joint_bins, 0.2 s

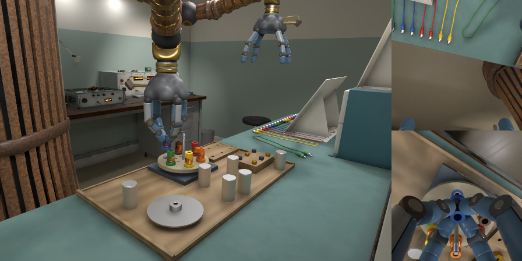R joints 39 80 -128 128 57 -69 59, 422 -115 112, 0 0 -100, 77 64 -1, 13, tips 0 -16 179, 18 0 179, 1 17 179, -15 1 179. L joints 45 72 -74 83 69 -103 145, 777 327 338, 0 0 -100, 37 -93 0, 195, tips 0 110 179, 110 0 179, 0 -110 179, -110 0 179. Torso joints 566. Camera 548 -838 330, -5 96 -26, 100 6 3

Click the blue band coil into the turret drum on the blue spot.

128 125 125 124 125 130 127 0 128 128 128 128 128 128 128 128 128 128 128 128 128 128 128 128 128 128 128 255 128 128 128 128 128 128 128 128 128 128 128 128 128
